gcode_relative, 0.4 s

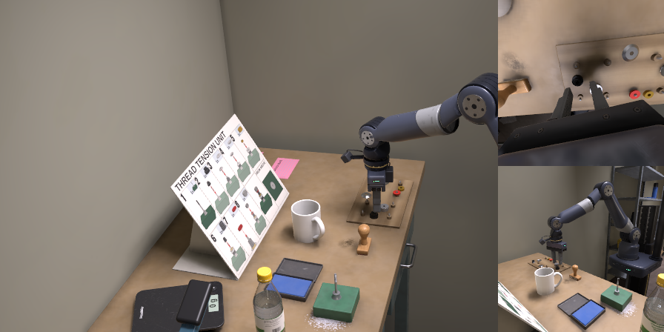R 580 -132 49, 0 1 -100, 34 -94 -1, 35. Camera 19 1376 1103, 47 -73 -49, -87 -49 -10

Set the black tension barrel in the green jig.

G91 G1 X3.3 Y5.1 Z-3.4
